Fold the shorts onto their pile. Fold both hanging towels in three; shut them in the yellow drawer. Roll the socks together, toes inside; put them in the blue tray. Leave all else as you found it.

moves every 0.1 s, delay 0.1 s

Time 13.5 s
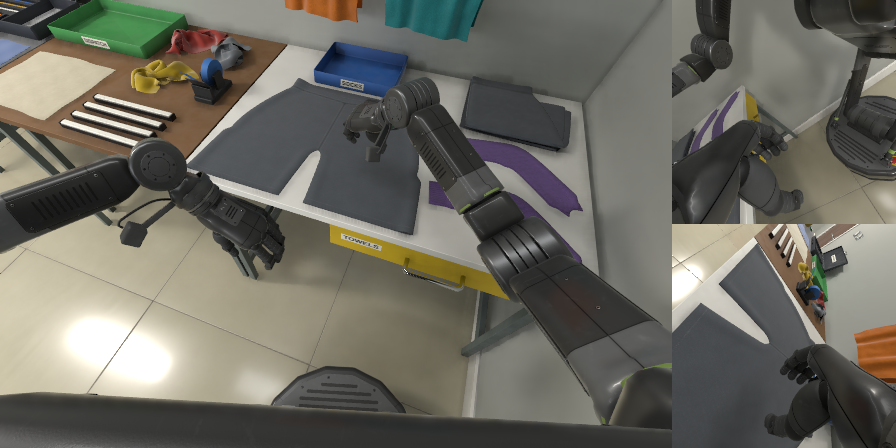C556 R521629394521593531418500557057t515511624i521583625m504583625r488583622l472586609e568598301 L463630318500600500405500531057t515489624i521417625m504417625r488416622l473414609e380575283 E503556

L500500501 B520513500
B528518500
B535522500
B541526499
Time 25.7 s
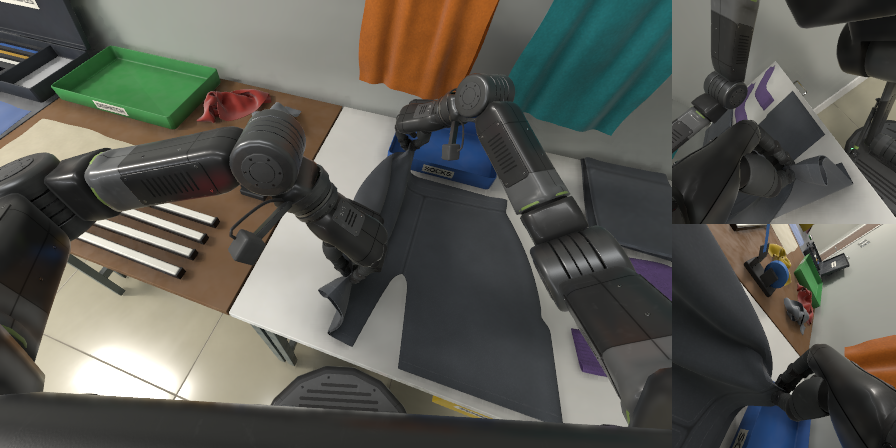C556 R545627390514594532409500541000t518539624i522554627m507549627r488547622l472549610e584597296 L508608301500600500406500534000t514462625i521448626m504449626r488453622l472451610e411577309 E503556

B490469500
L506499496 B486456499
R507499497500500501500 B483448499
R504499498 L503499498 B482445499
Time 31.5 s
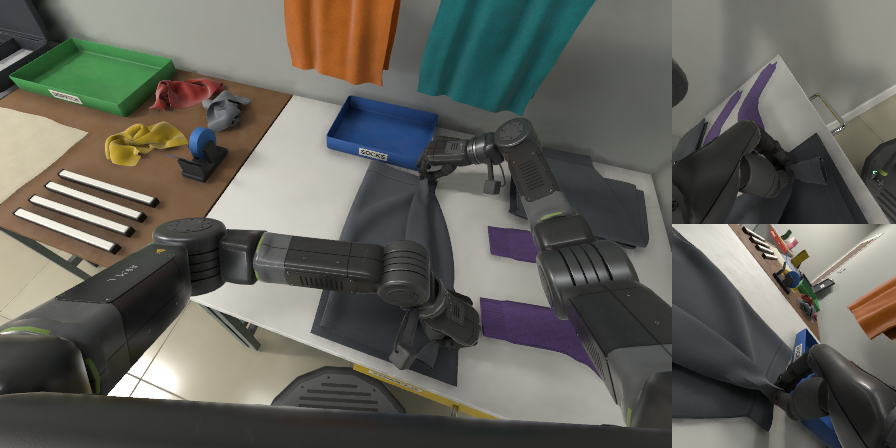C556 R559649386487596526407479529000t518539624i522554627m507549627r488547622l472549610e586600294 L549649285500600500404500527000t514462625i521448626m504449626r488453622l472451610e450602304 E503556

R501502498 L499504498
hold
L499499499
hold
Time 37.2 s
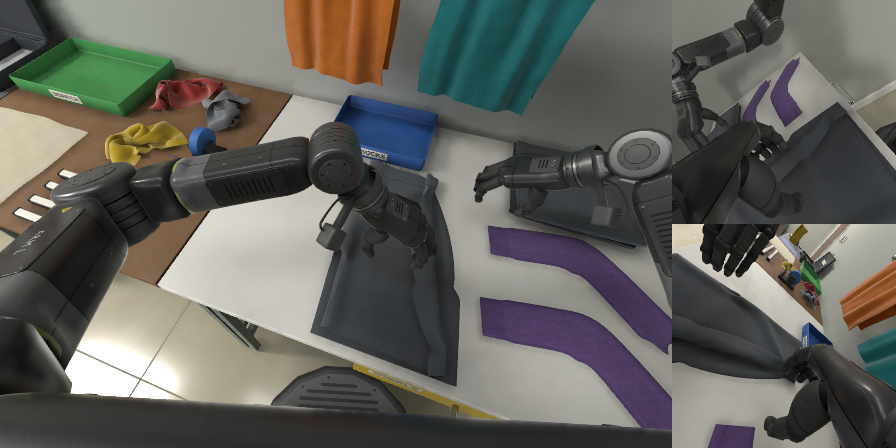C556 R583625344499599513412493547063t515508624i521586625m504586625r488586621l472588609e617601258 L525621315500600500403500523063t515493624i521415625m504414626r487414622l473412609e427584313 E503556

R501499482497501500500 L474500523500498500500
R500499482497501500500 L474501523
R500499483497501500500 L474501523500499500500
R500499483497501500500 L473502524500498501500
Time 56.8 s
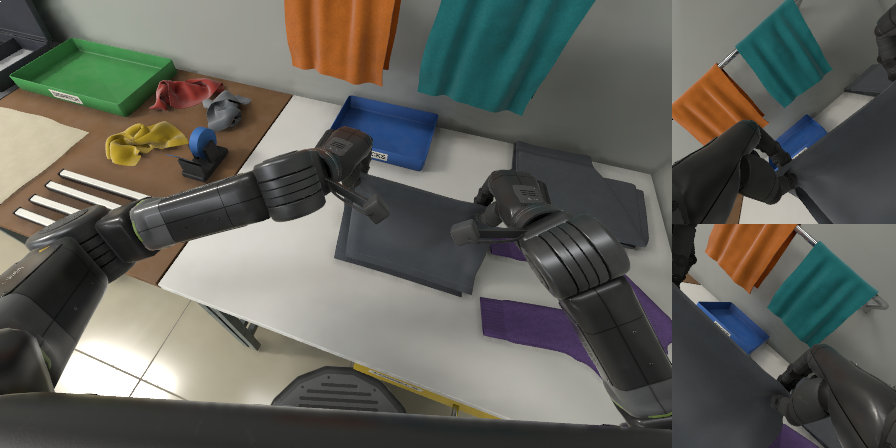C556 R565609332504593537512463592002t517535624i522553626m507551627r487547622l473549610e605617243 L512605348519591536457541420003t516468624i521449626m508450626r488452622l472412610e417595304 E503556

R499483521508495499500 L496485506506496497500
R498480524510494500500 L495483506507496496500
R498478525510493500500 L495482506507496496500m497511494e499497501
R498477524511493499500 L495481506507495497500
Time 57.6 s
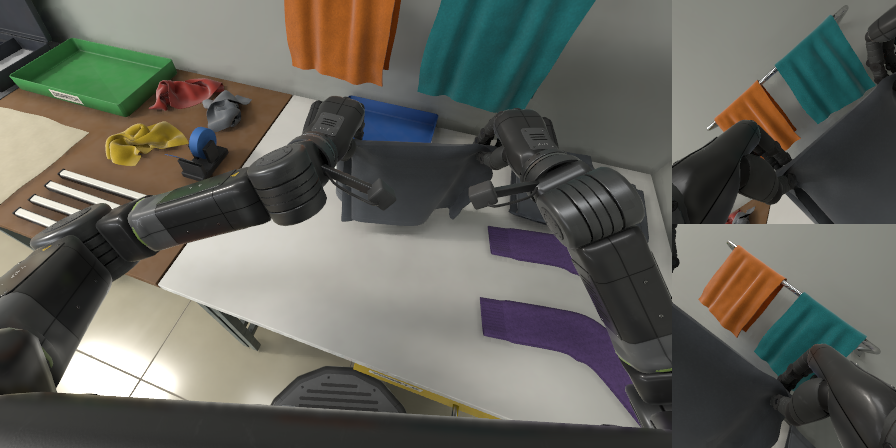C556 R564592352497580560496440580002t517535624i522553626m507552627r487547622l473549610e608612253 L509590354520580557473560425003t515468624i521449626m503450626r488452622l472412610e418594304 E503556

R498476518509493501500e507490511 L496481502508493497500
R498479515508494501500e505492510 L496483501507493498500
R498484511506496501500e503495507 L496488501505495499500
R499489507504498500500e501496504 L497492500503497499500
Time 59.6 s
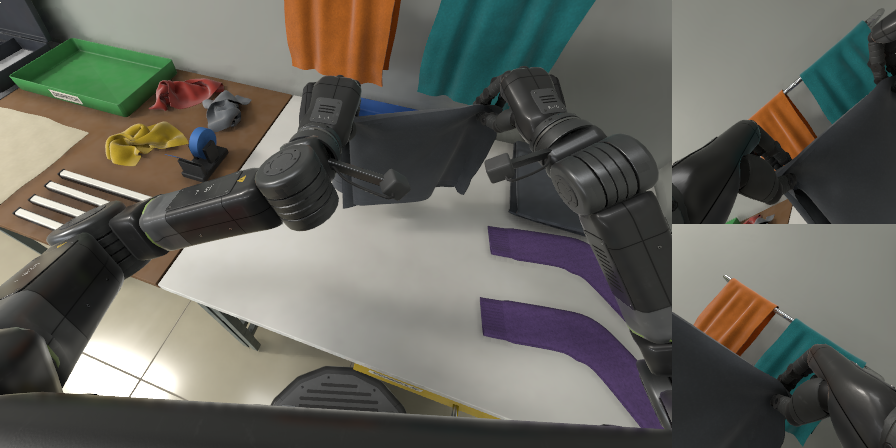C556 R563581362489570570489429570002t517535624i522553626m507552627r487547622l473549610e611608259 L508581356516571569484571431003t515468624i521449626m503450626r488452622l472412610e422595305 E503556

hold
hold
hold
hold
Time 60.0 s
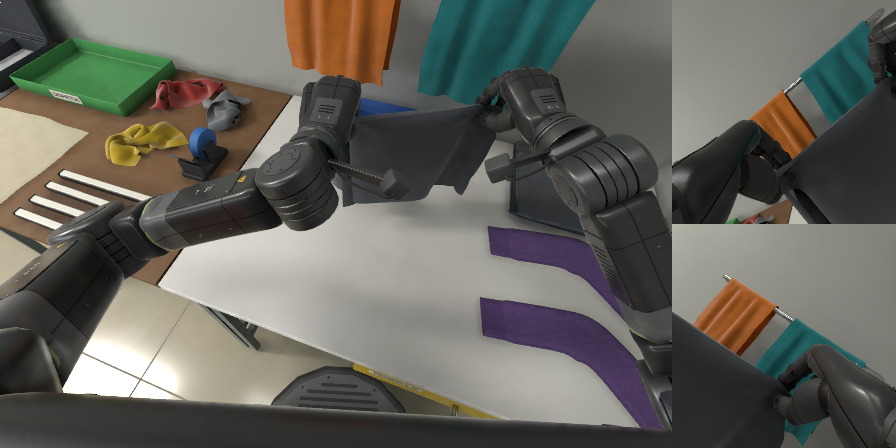C556 R563581362489570570489429570002t517535624i522553626m507552627r487547622l473549610e611608259 L508581356516571569484571431003t515468624i521449626m503450626r488452622l472412610e422595305 E503556

hold
hold
hold
hold
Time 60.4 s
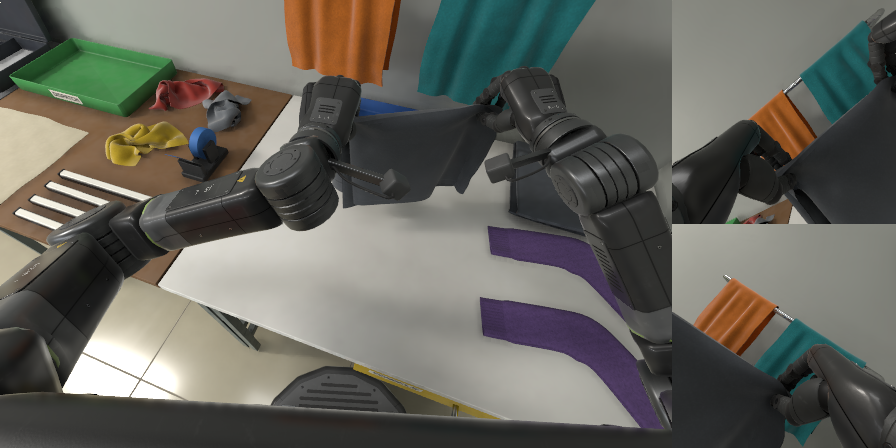C556 R563581362489570570489429570002t517535624i522553626m507552627r487547622l473549610e611608259 L508581356516571569484571431003t515468624i521449626m503450626r488452622l472412610e422595305 E503556

hold
hold
hold
hold
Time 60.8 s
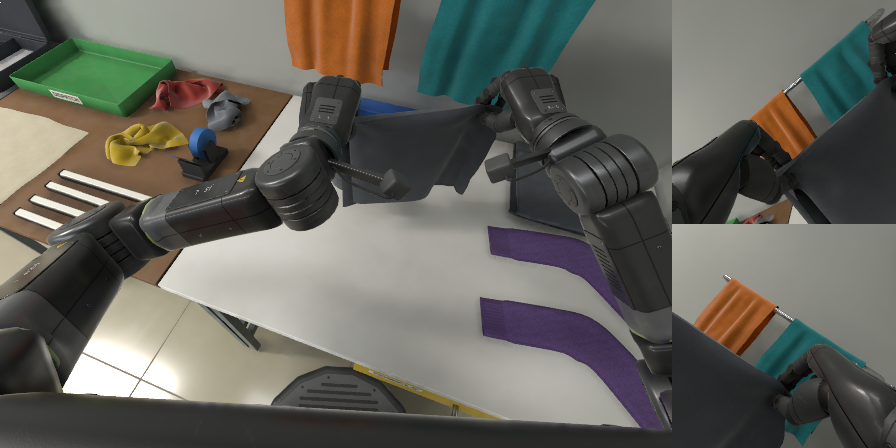C556 R563581362489570570489429570002t517535624i522553626m507552627r487547622l473549610e611608259 L508581356516571569484571431003t515468624i521449626m503450626r488452622l472412610e422595305 E503556

hold
hold
hold
hold
Re491508500
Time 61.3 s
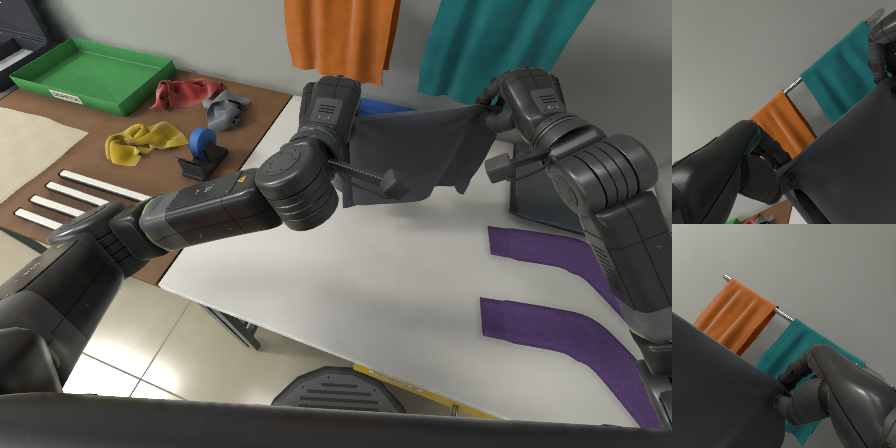C556 R563581362489570570489429570002t517535624i522553626m507552627r487547622l473549610e611608259 L508581356516571569484571431003t515468624i521449626m503450626r488452622l472412610e422595305 E503556

Re479517501
Re472522502
Re469522503
Re467520504
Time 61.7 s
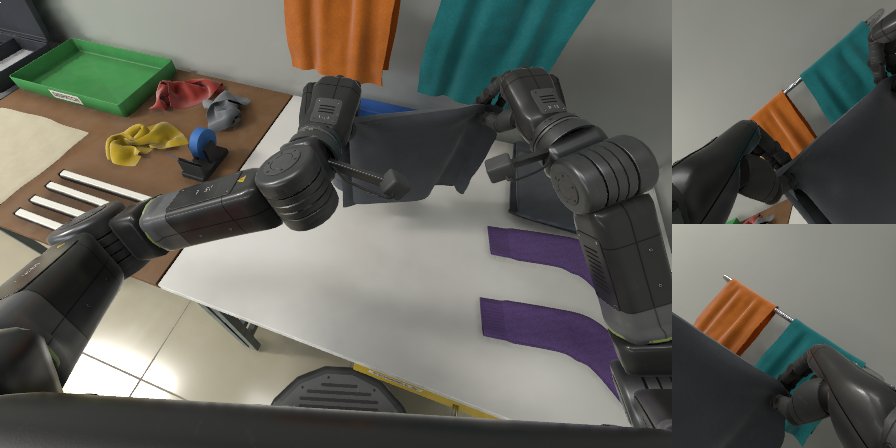C556 R563581362489570570489429569002t517535624i522553626m507552627r487547622l473549610e604614259 L508581356516571569484571431003t515468624i521449626m503450626r488452622l472412610e422595305 E503556

Re466518504
Re477511503
hold
hold
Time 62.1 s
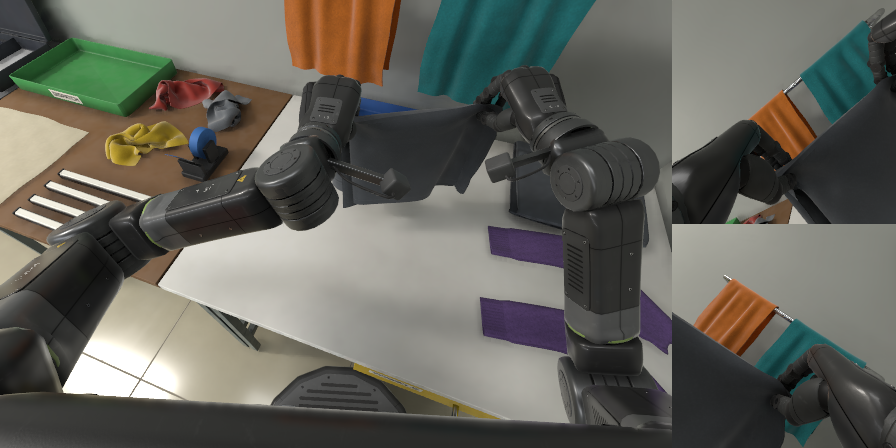C556 R563581362489570570489429569002t517535624i522553626m507552627r487547622l473549610e592620261 L508581356516571569484571431003t515468624i521449626m503450626r488452622l472412610e422595305 E503556

hold
hold
hold
hold
hold
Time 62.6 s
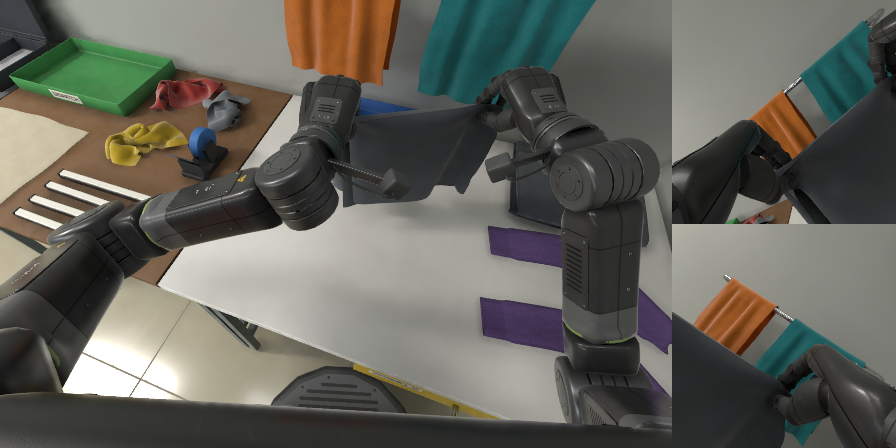C556 R563581362489570570489429569002t517535624i522553626m507552627r487547622l473549610e591621261 L508581356516571569484571431003t515468624i521449626m503450626r488452622l472412610e422595305 E503556

hold
B501499496
B505496486
B510491471
B515486457
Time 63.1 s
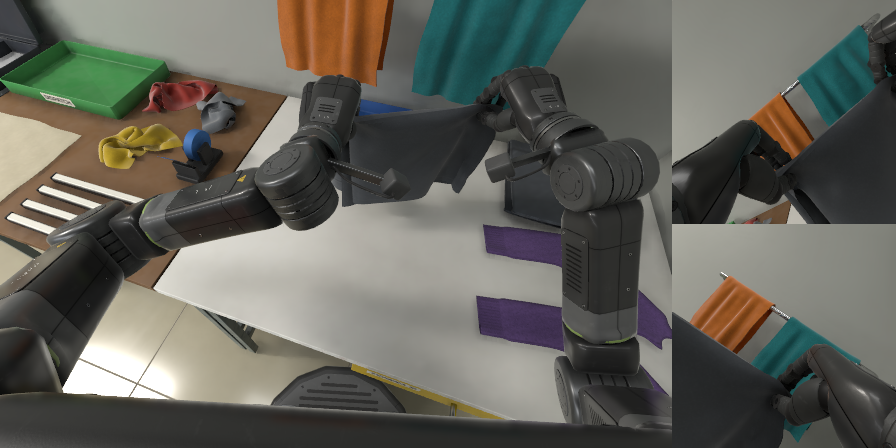C556 R563581362489570570489429569002t517535624i522553626m507552627r487547622l473549610e591621262 L508581356516571569484571431003t515468624i521449626m503450626r488452622l472412610e422595305 E503556

B519482445
B522479436
B524477430
B525476426
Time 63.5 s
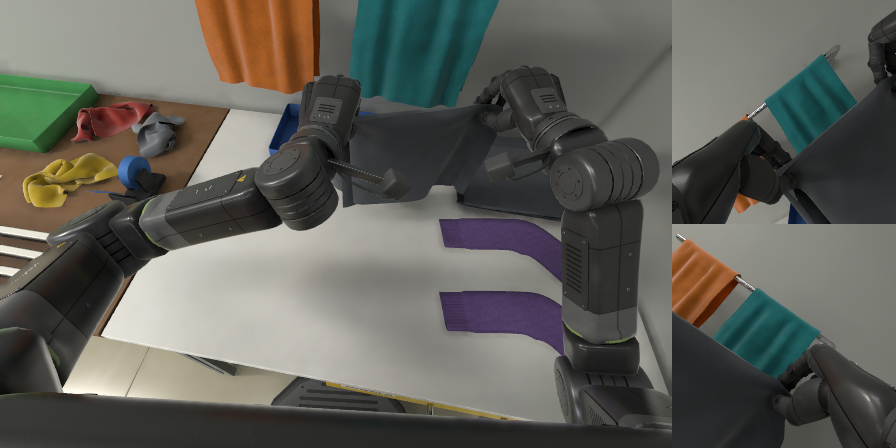C556 R563581362489570570489429570002t517535624i522553626m507552627r487547622l473549610e590621262 L508581356516571569484571431003t515468624i521449626m503450626r488452622l472412610e419595302 E503556

B524477428
B522479434
B520482442
B516485453
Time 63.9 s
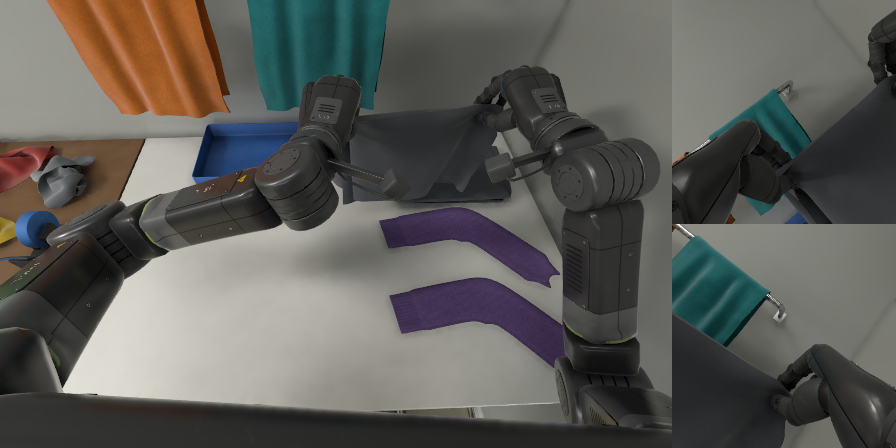C556 R563581361489570570489429570002t517535624i522553626m507552627r487547622l473549610e589621261 L507581356516571569484570431003t516467624i521449626m503450626r488452622l472412610e419595302 E503556

B511489466
B506495482
hold
hold
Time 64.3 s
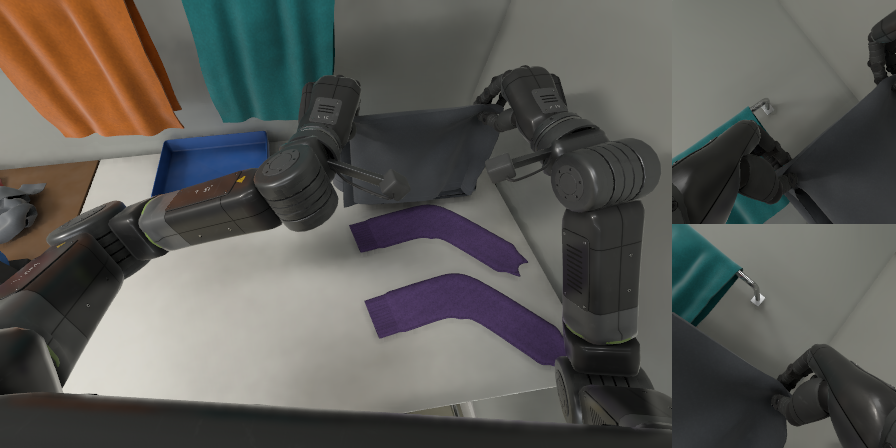C556 R562581361489570570489429569002t516535624i522553626m507552627r487547622l473549610e590621260 L507581355516571569484570431003t516467624i521448626m503450626r488452622l472412610e421595305 E503556

hold
hold
hold
hold
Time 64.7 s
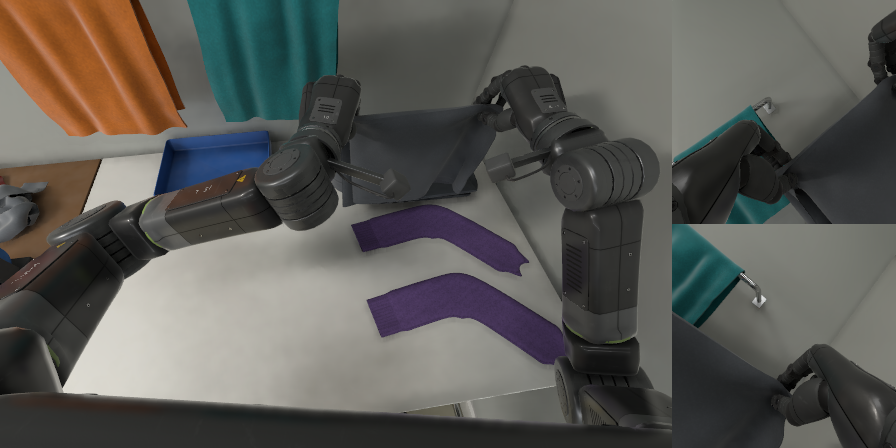C556 R563581362489570570489429569002t516535624i522553626m507552627r487547622l473549610e592621261 L508581356516571569484571431003t516467624i521448626m503450626r488452622l472412610e422595306 E503556

R500499499
hold
hold
L499499499 E498498
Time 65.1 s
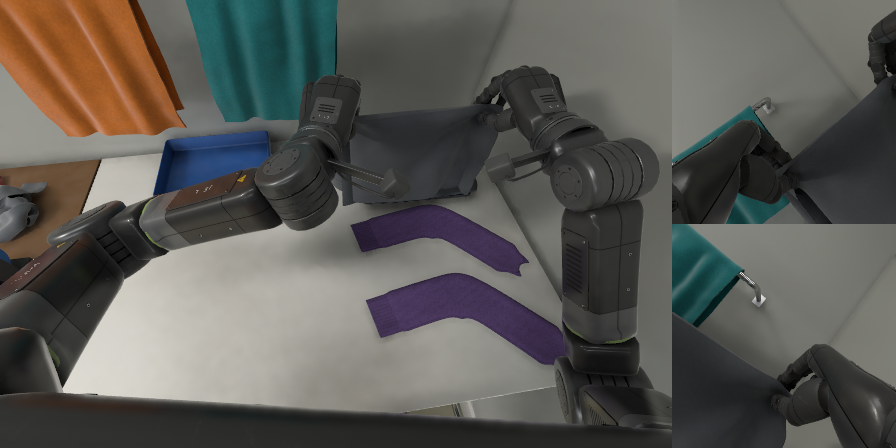C556 R563581362489570570489429569002t516535624i522553626m507552627r487547622l473549610e591621261 L507581356516571569484571431003t516467624i521448626m503450626r488452622l472412610e422595305 E503556

E486484
E471464
E462453
E469461
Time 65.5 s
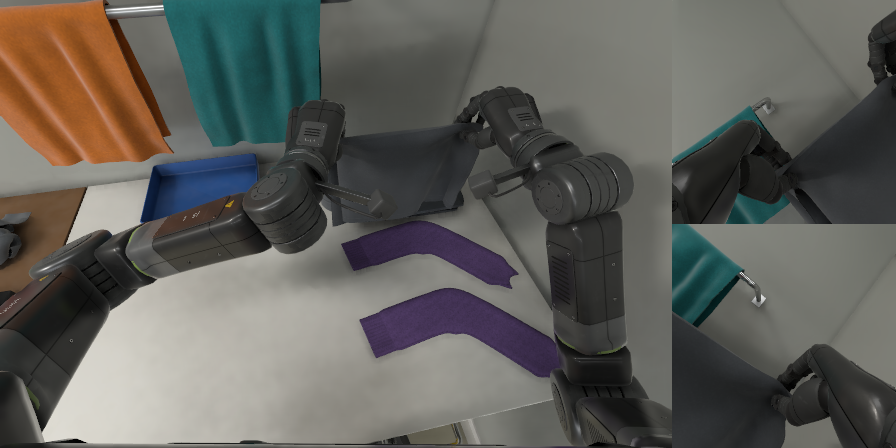C551 R554583364484570569484429569002t516535624i522553626m507552627r487547622l473549610e589622266 L499582355511571570489571430003t516467624i521449626m503450626r488452622l472412610e418596299 E499551

hold
hold
hold
hold
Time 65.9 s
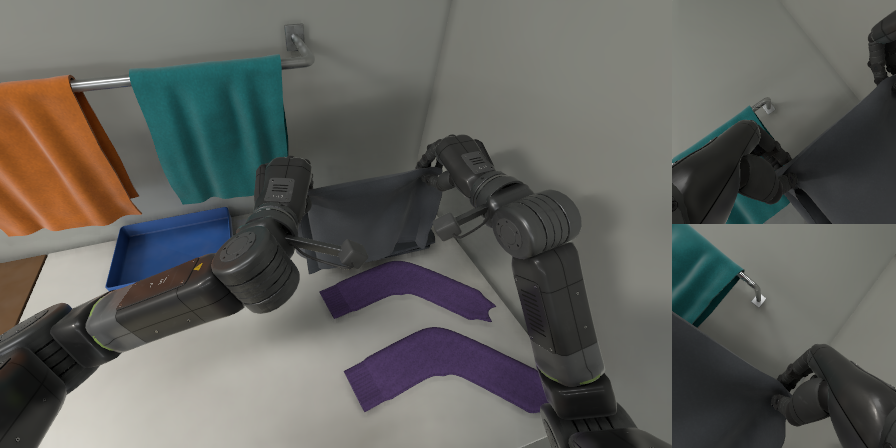C545 R543584367478570568478429567002t516535624i522553626m507552627r487547622l473549610e586624272 L489584353505571570495571429003t516467624i521449626m503450626r488452622l472412610e412598290 E494545

hold
hold
hold
hold
R501498502 L500499501
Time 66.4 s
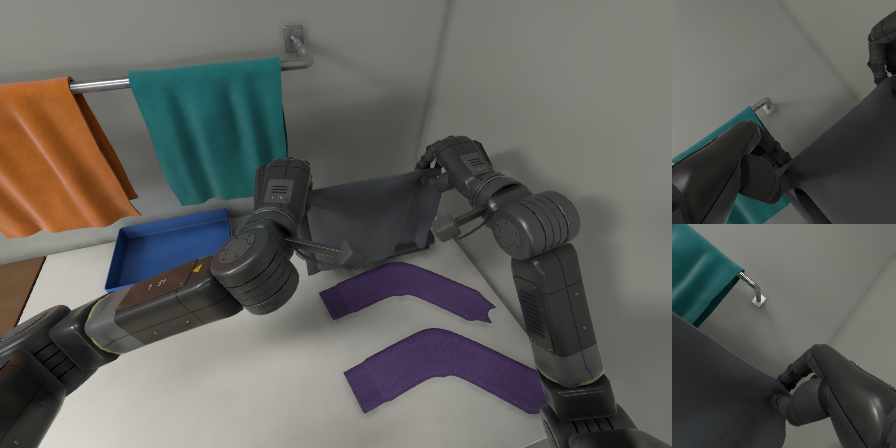C545 R542584367478570568478429567002t516535624i522553626m507552627r487547622l473549610e586624272 L489584353505571570495571429003t516467624i521449626m503450626r488452622l472412610e412598290 E494545

R503499507 L502499506501499500500
R506499515501501500500 L506499513501498500500
R509499523501502500500 L509500519501498500500
R510499529501502500500 L511500526501498500500
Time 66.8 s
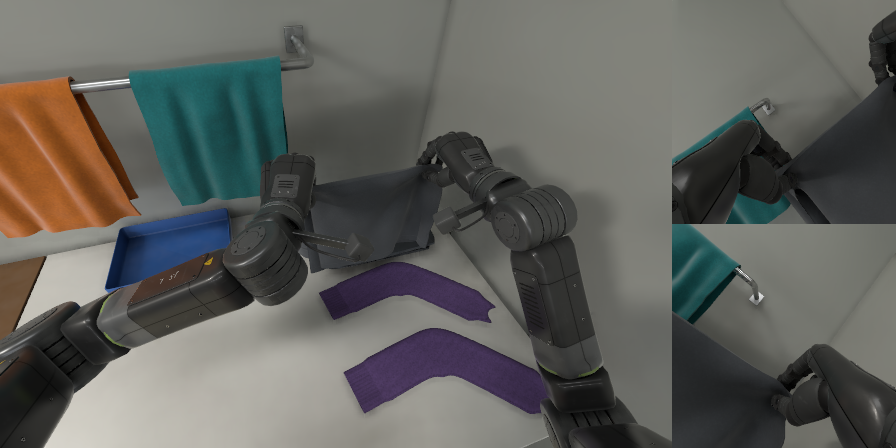C545 R544584372479570568479428567002t516535624i522553626m507552627r487547622l473549610e586623273 L491584357504570571496571430003t516467624i521449626m503450626r488452622l472412610e415598291 E494545

R510500532501502501500 L511500529501497500500e516495511
R510500534502503501500 L509500531502497500500e516493511
R508500533502503500500 L508500530502497500500e516494509
R506499532502503500500 L506500530502497500500e515495508
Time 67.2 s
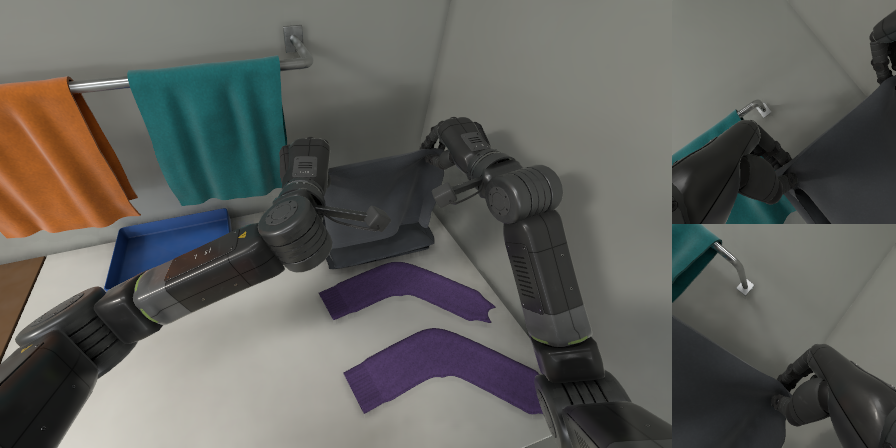C545 R548585386481569570482427566002t516535624i522553626m507552627r487547622l473549610e585620280 L495585370501569572499572431003t516467624i521448626m503450626r488452622l472412610e422596295 E494545

R504499532 L503500530502497500500e514495508
R501500532501502501500 L500501530502497500500e512495507
R499499532502503501500 L498500530502497499500e511493506
R497499532502503500500 L496500530
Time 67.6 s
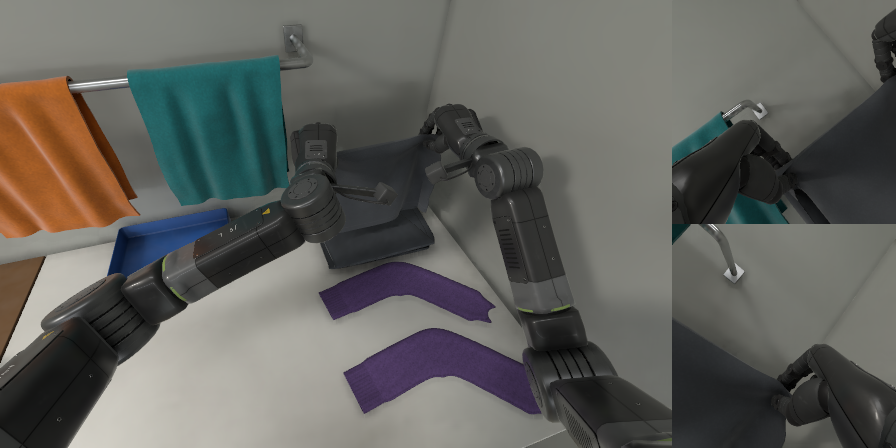C545 R550586400482568571484426566002t516535624i522553626m507552627r487548622l473549610e582616288 L497585383497567574502574433003t516467624i521448626m503450626r488452622l472412610e428594299 E494545

R495500532502502500500 L493500530501499500500
R494500532502502500500 L492501530501499500500
R494500532501502500500 L492501531502499500500
R494500533501502500500 L491501531502499500500
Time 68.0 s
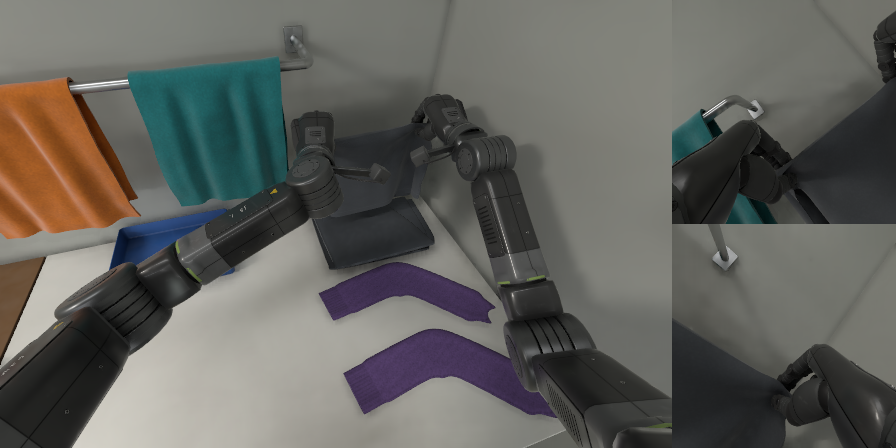C545 R548587414484566573486425565002t516535624i522553626m507552627r487548622l473549610e577611296 L495586397496566575504575434003t516467624i521448626m503450626r488452622l472412610e432591301 E494545

R493500533502502500500 L490501532e510488508
R492501533502502500500 L489501533501499500500e511486508
R492501533502502500500 L488501533501499500500e514486508
R492500530501502500500 L488501530501499500500e515487507
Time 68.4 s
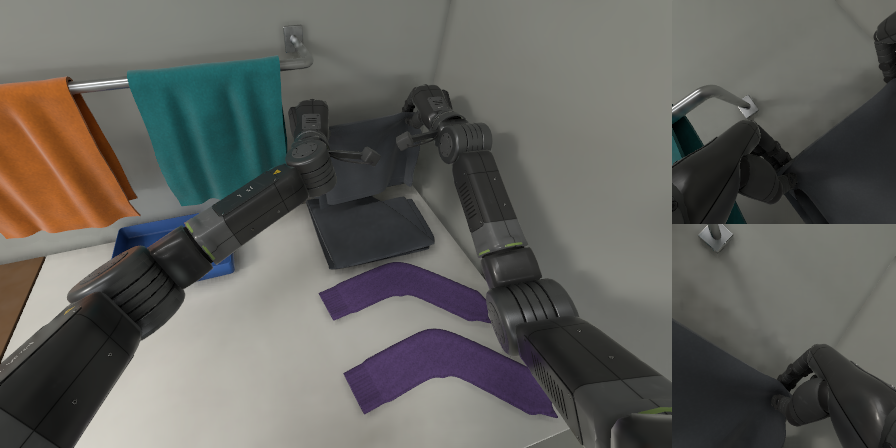C545 R545588429485565574488424564002t516535624i522553626m507552627r487548622l473549610e571603304 L492587411495565576504576435003t516467624i521448626m503450626r488452622l472412610e437586304 E494545

R493500525501502500500 L489501526502499500500e515488506
R495499517 L491500517
R497498509 L493499510
R499497503
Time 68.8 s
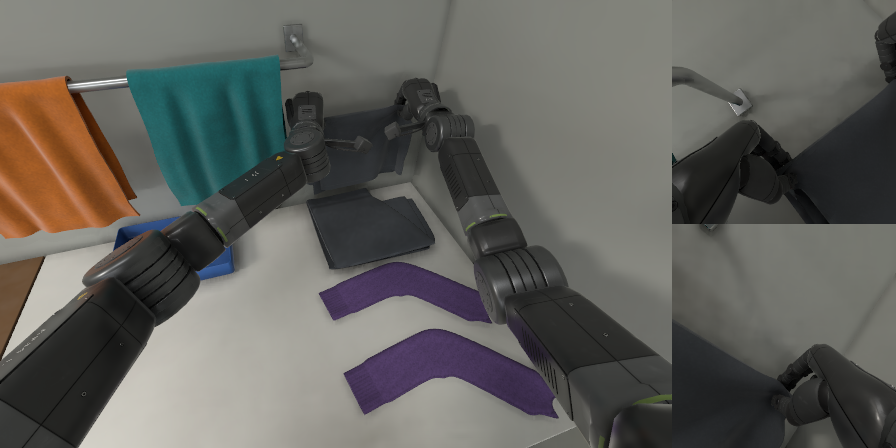C545 R542588439487565575489424564002t516535624i522553626m507552627r487548622l473549610e565593311 L489588421494564576505577436003t516467624i521448626m503450626r488452622l472412610e443581306 E494545

L496499499
hold
hold
L496499499
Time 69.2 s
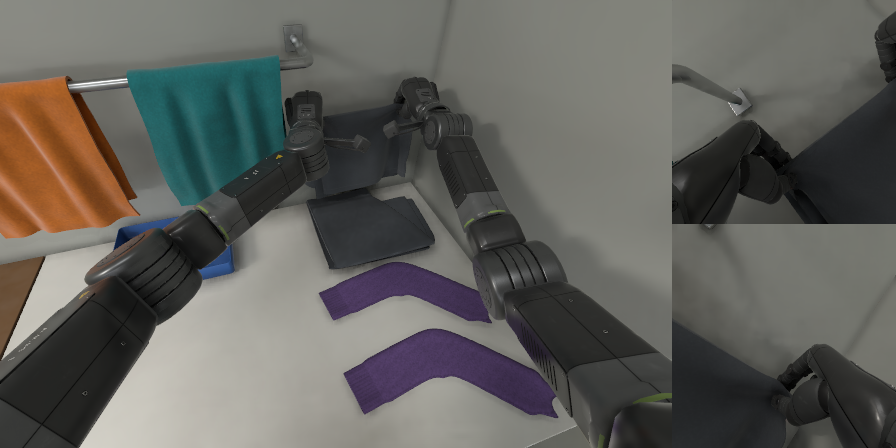C545 R542588439487565575489424564002t516535624i522553626m507553628r487548622l473549610e565592312 L489588422494564577505577436003t516467624i521448626m503450626r488452622l472412610e444581306 E494545

hold
hold
hold
hold
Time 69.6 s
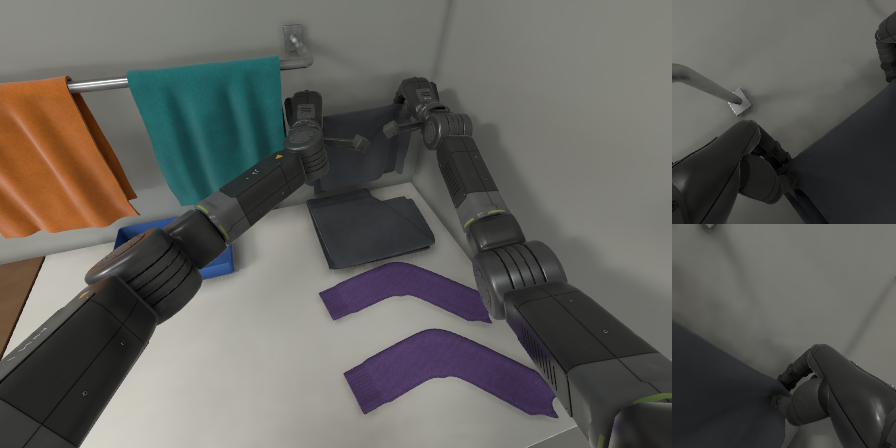C545 R542588439487565575489424564002t516535624i522553626m507553628r487548622l473549610e565591312 L489588422494564577505577436003t516467624i521448626m503450626r488452622l472412610e444581306 E494545

hold
hold
hold
hold
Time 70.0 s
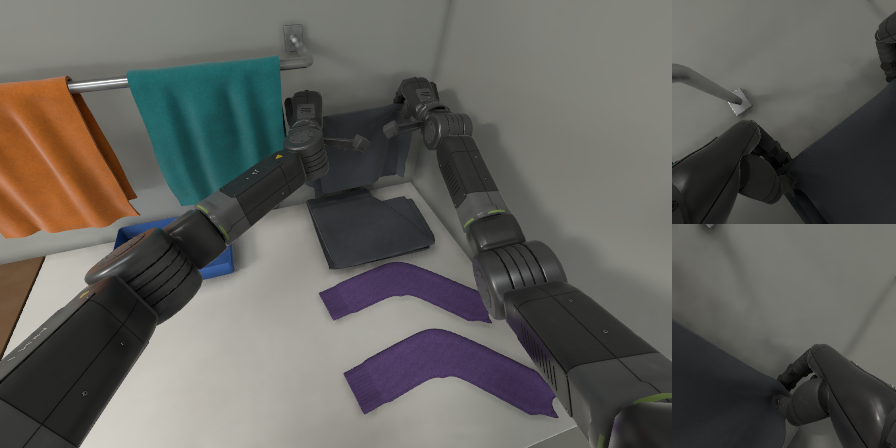C545 R542588439487565575489424564002t516535624i522553626m507553628r487548622l473549610e565591312 L489588422494564577505577436003t516467624i521448626m503450626r488452622l472412610e444581306 E494545

hold
hold
hold
hold
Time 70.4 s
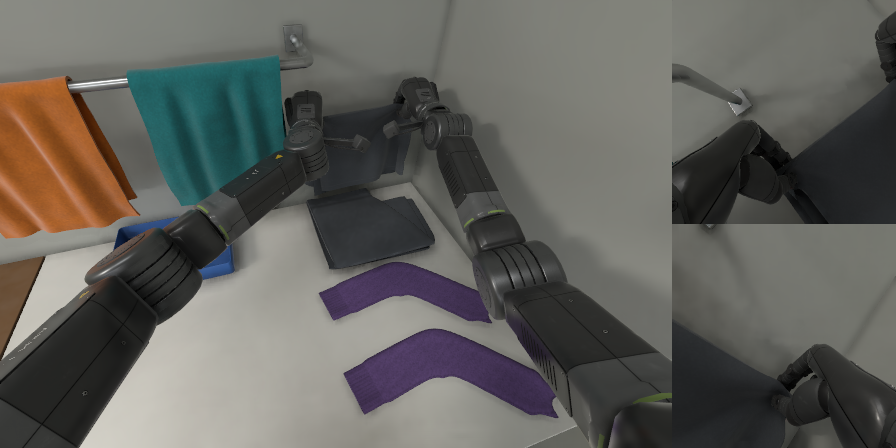C545 R542588439487565575489424564002t516535624i522553626m507553628r487548622l473549610e565591312 L489588422494564577505577436003t516467624i521448626m503450626r488452622l472412610e444581306 E494545

hold
hold
hold
hold
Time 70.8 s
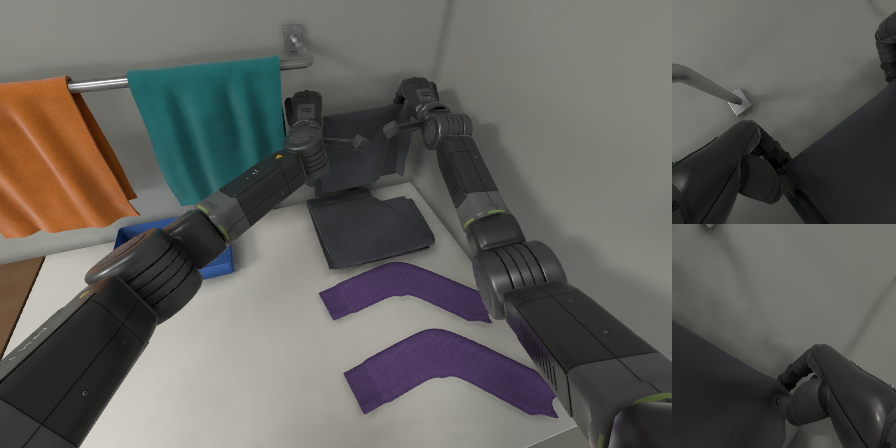C545 R542588439487565575489424564002t516535624i522553626m507553628r487548622l473549610e565591312 L489588422494564577505577436003t516467624i521448626m503450626r488452622l472412610e444581306 E494545

hold
hold
hold
hold
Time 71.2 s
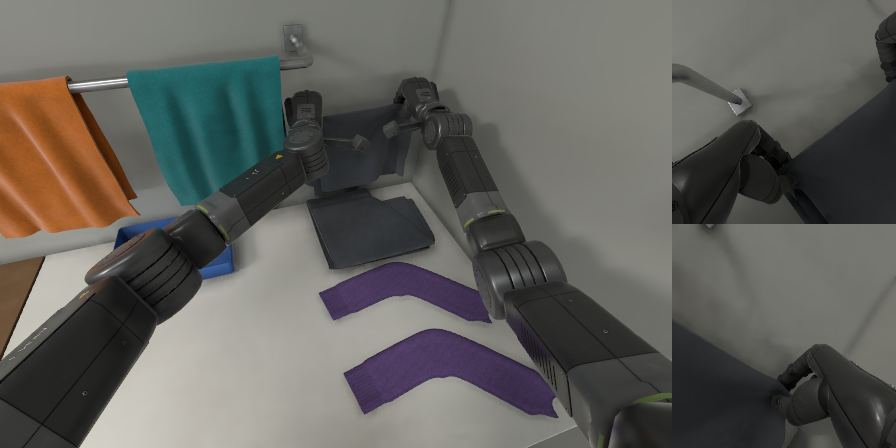C545 R542588439487565575489424564002t516535624i522553626m507553628r487548622l473549610e565591312 L489588422494564577505577436003t516467624i521448626m503450626r488452622l472412610e444581306 E494545

hold
hold
hold
hold
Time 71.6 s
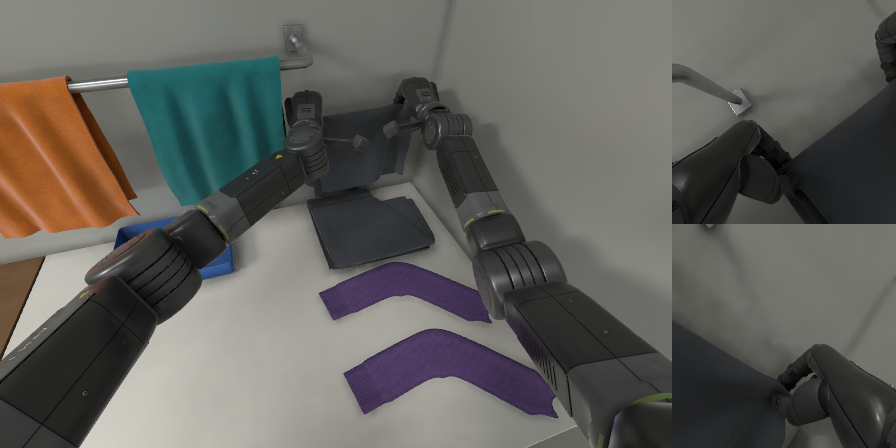C545 R542588439487565575489424564002t516535624i522553626m507553628r487548622l473549610e565591312 L489588422494564577505577436003t516467624i521448626m503450626r488452622l472412610e444581306 E494545

hold
hold
hold
hold
hold
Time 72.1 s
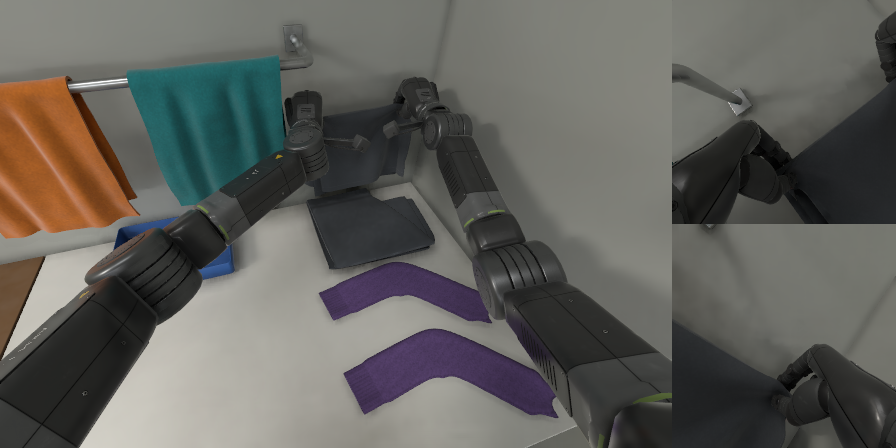C545 R542588439487565575489424564002t516535624i522553626m507553628r487548622l473549610e565591312 L489588422494564577505577436003t516467624i521448626m503450626r488452622l472412610e444581306 E494545

hold
hold
hold
hold
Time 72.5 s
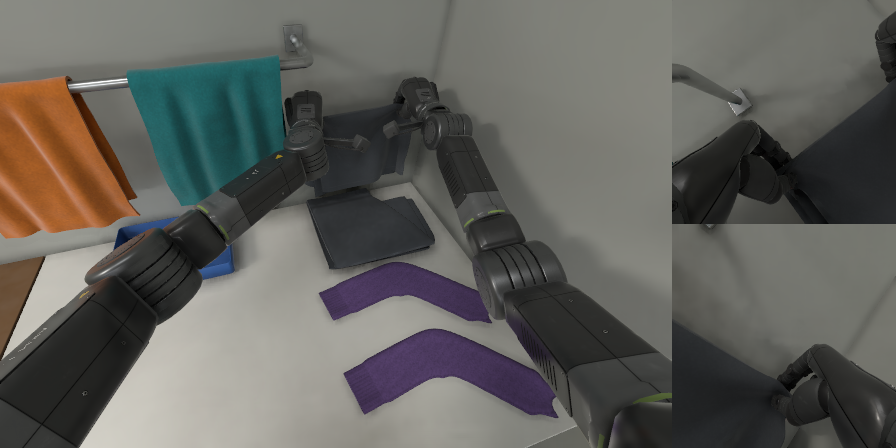C545 R542588439487565575489424564002t516535624i522553626m507553628r487548622l473549610e565591312 L489588422494564577505577436003t516467624i521448626m503450626r488452622l472412610e444581306 E494545

hold
hold
hold
R501501498 L496502498500499500500
R501504498 L496505497
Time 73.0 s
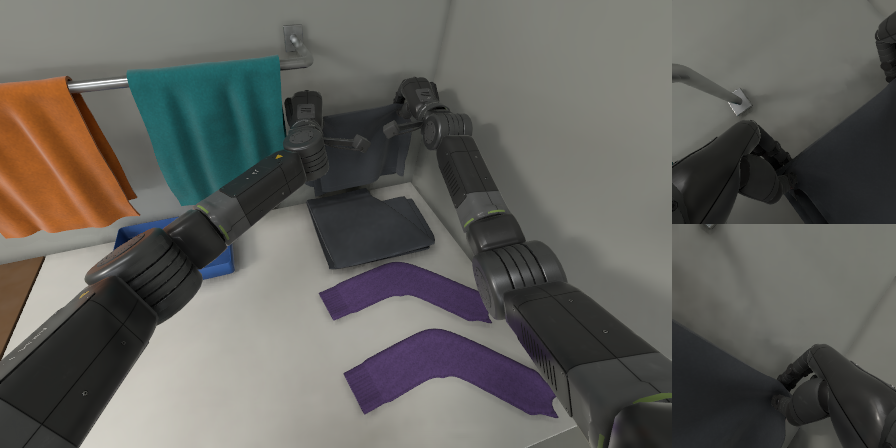C545 R542588439487565575489424564002t516535624i522553626m507553628r487548622l473549610e565591312 L489588422494564577505577436003t516467624i521448626m503450626r488452622l472412610e444581306 E494545

R501510496500499500500 L496511496500499500500
R501514494500498500500 L496515494500499500500
R503518491500498500500 L498519491499499500500
R504517488 L499518488499499500500
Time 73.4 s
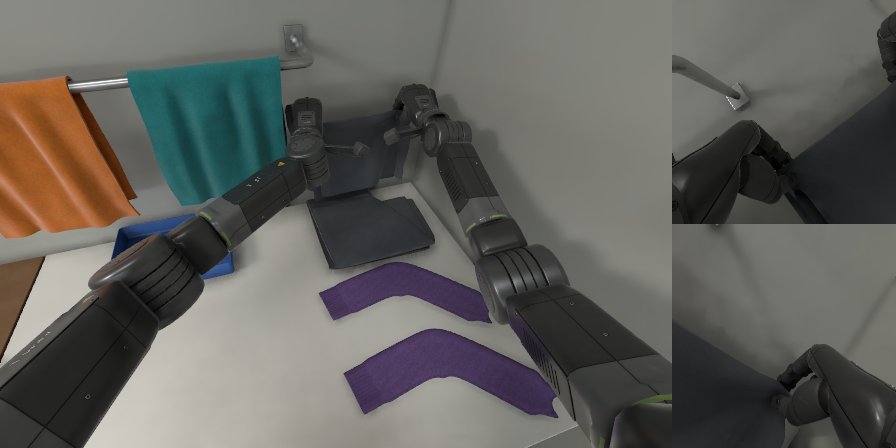C545 R542593438485565575488424564002t516535624i522553626m507553628r487548622l473549610e566593311 L489592421493564577506577436003t516467624i521448626m503450626r488452622l472412610e444583305 E494545

R505516484499499500500 L500517484499499500500
R506514481 L501516481499499500500
R507513479499500499500 L502515479
R508513478 L503515478498500500500
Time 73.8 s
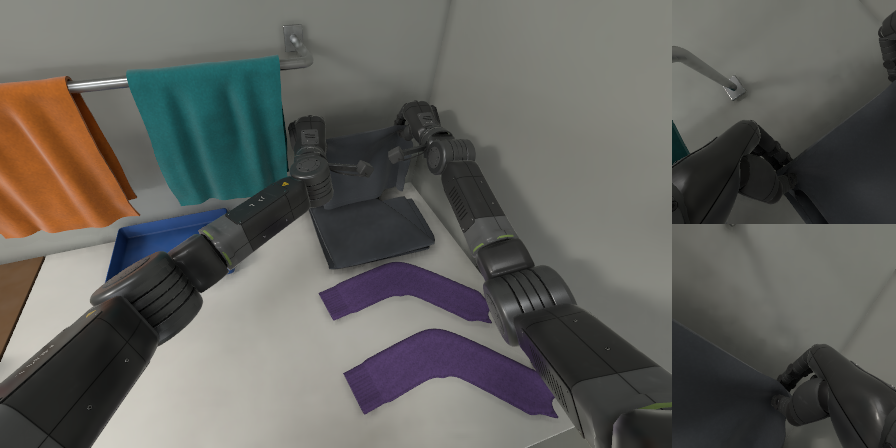C545 R544600433484565574487424564002t516535624i522553626m507553627r487548622l473549610e570600306 L491600415493565576506576435003t516467624i521448626m503450626r488452622l472412610e443589303 E494545

R508514478499501500500 L503515477e492511494
R508514479498500500500 L503515478498500500500
R507514479 L502516480
R507515480499500499500 L502517480498499500500
